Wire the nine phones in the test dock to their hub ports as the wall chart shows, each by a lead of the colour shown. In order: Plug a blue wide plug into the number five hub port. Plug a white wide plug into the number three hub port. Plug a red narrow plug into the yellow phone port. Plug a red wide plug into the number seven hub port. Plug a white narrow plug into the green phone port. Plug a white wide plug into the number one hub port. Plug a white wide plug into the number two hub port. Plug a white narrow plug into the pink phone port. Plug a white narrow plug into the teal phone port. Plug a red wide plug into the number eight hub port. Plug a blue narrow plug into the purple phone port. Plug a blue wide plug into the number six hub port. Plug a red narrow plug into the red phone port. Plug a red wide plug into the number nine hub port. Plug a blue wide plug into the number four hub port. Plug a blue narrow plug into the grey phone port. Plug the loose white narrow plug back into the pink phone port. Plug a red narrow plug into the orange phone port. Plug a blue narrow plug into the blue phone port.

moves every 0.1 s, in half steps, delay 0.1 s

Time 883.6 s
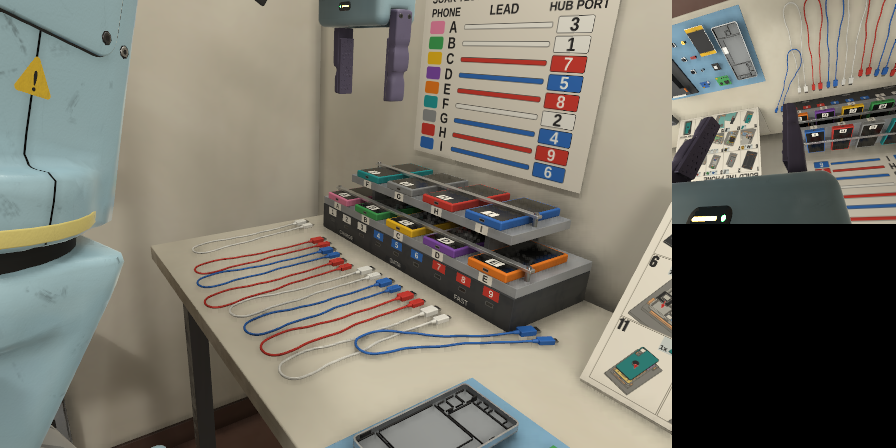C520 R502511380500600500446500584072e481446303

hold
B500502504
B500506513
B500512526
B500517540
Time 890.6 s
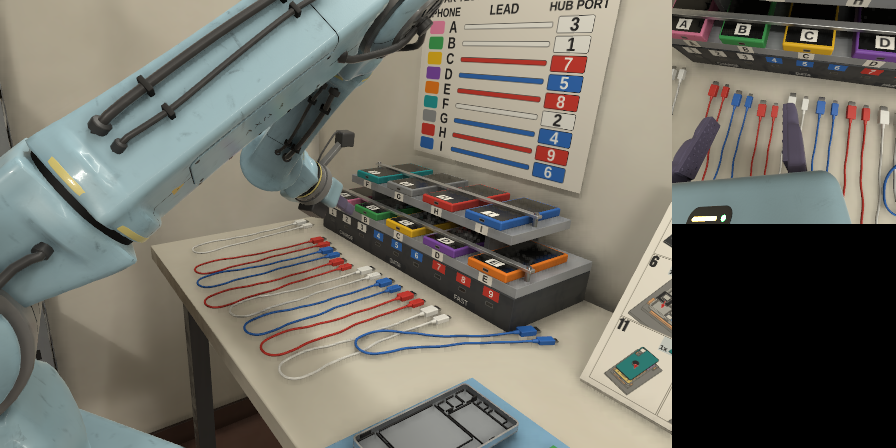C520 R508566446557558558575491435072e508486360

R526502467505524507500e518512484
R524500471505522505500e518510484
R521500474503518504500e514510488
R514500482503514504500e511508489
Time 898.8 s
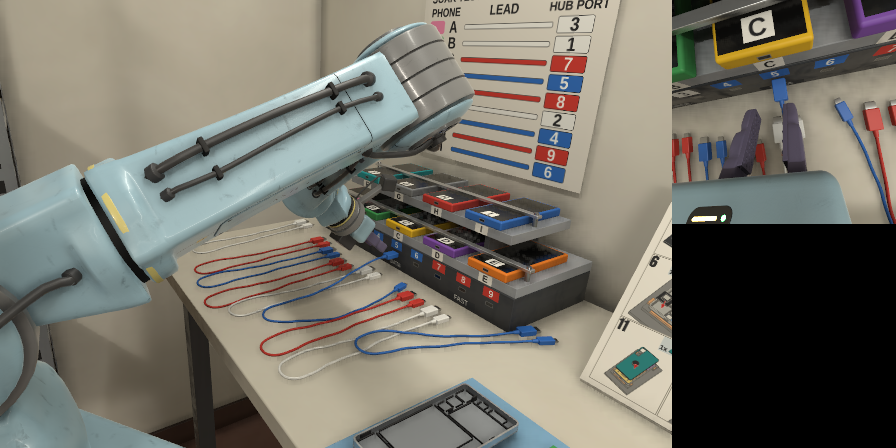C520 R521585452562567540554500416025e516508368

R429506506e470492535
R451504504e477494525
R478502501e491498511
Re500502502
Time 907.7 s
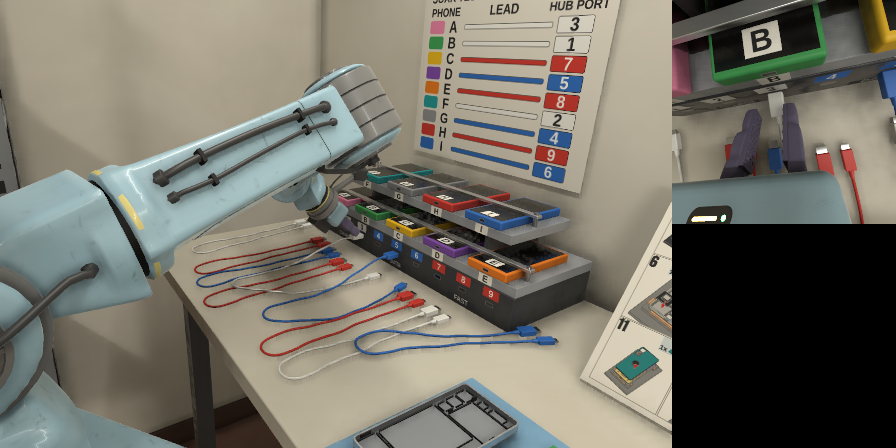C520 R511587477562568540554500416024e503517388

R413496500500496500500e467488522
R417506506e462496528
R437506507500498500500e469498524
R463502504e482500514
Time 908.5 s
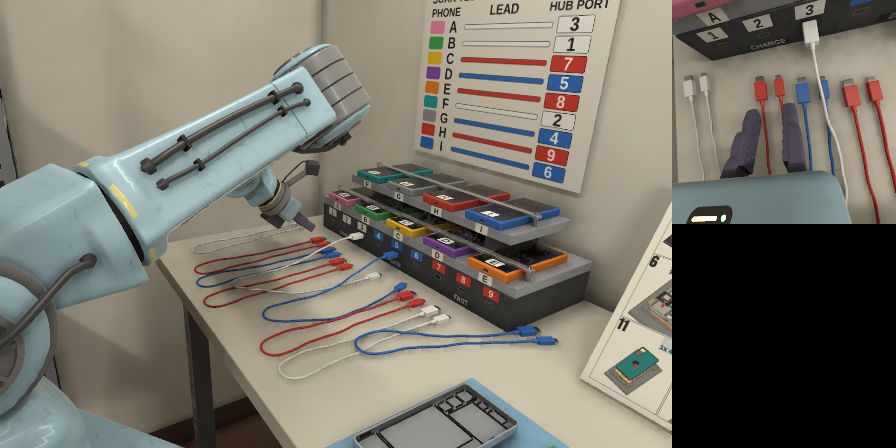C520 R489586477561567542557500418024e495514393

R518522514
R524532519500504500500
R526534519
R524530517
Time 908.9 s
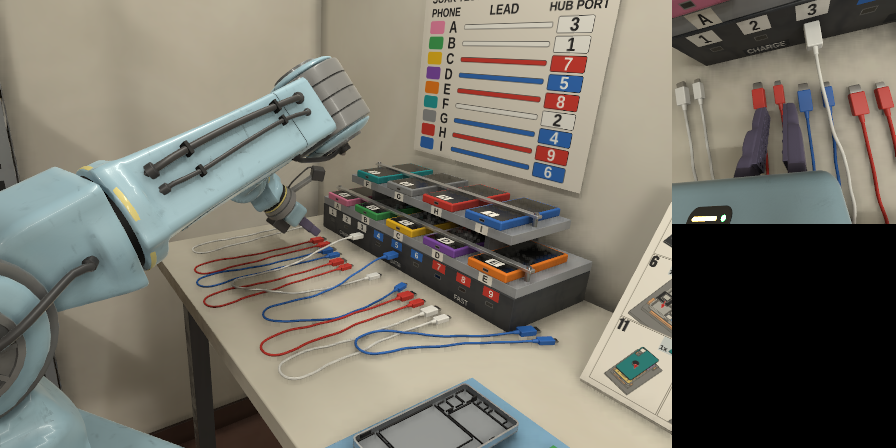C520 R492590480562567541555500416015e494518395

R521528513
R513522508
R507518505
R502510502
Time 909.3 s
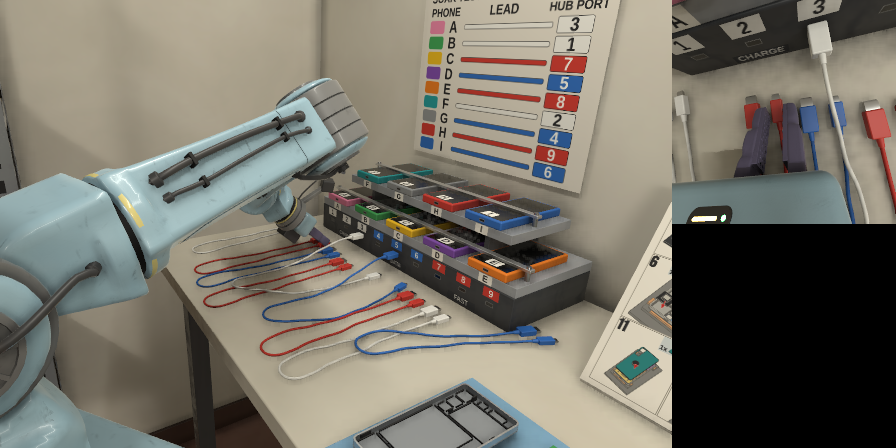C520 R497596483562567540554500416015e495524396

hold
hold
R500500500500500500492
hold
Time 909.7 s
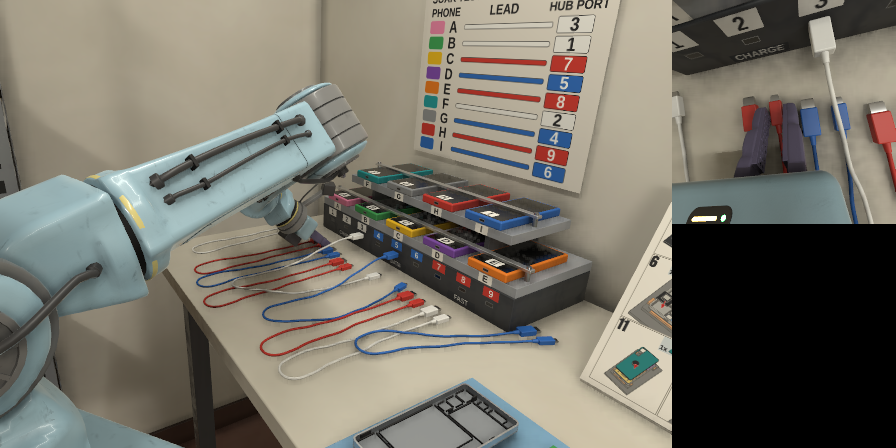C520 R497597483562567540555500416015e495524397

hold
hold
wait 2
R500498500
R498482498e504494497
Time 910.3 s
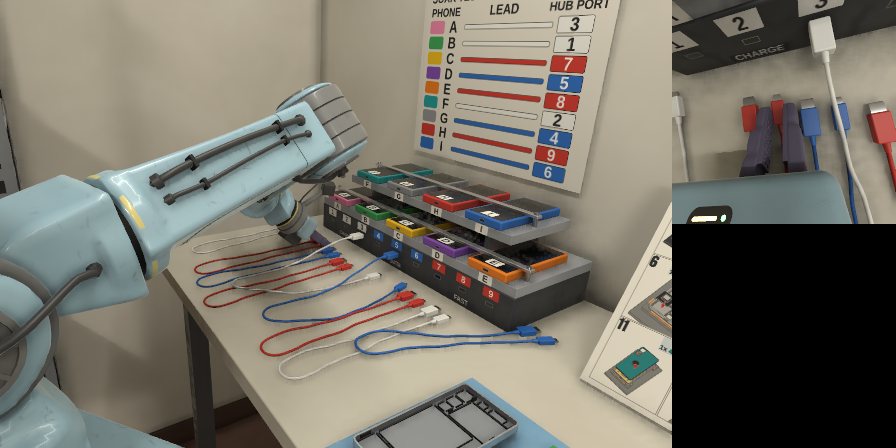C520 R497597483562567540555500416011e495524397

R494462497
R491442491
R488428484
R487416472e503432474
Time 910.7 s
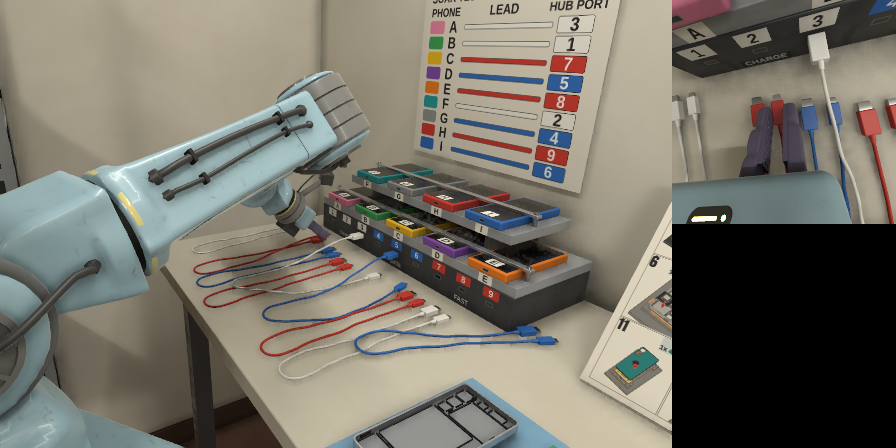C520 R496590482562567541555500416011e495519395

R486410462e504428468
R488410452e503420460
R491418444e506422452
R506444430e517434444
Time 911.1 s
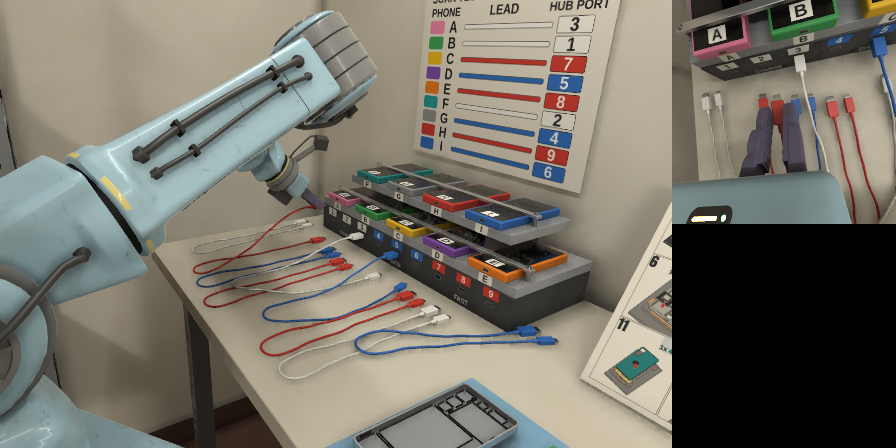C520 R493572474562567541555500416011e496503388

R526478418e529452439
R545514423e541478442
R558538432e546502451
R568546452e549520460
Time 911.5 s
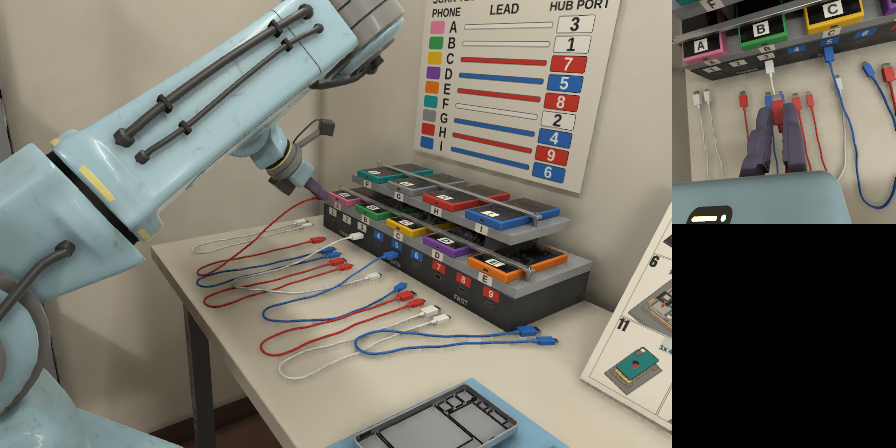C520 R498565458562567541555500416011e502493375

R574538471e549528464
R580530489e544534471
R580524504e537534476
R565518510e526532487
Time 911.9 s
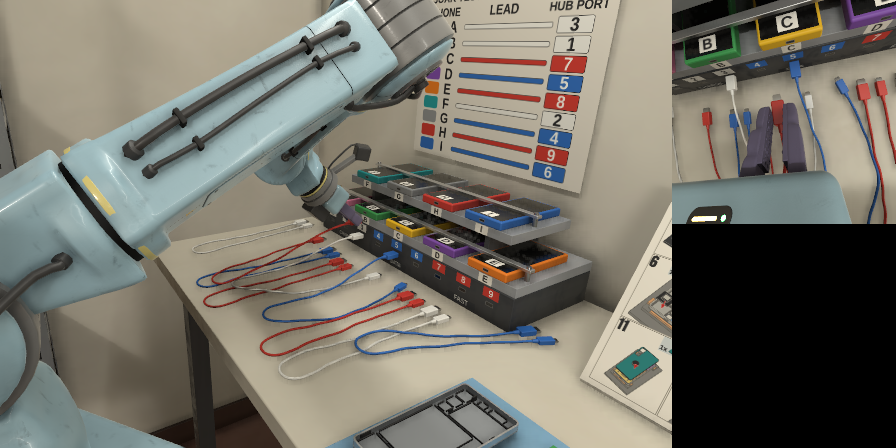C520 R513574451562567540554500416011e512498367

R549516512e519528494
R535512514e510522501
R526510515e508520503
R515506510
